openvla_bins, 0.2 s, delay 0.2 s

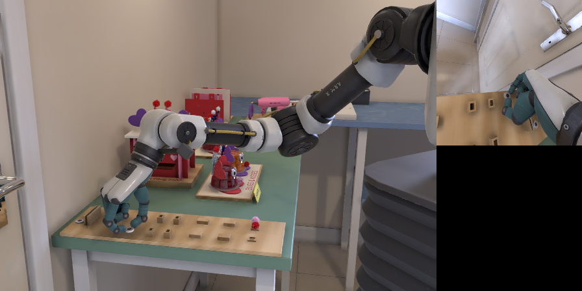R -183 173 947, 0 96 27, -72 19 -66, 4, tips 18 33 106, 18 60 108, 6 44 69, -9 40 61, -21 39 55. Base. Camera 434, 0 -96 -27

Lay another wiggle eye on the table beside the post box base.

128 128 128 128 128 128 1 128 128 128 128 128 128 128 128 128 128 128 128 128 128 128 128 128 128
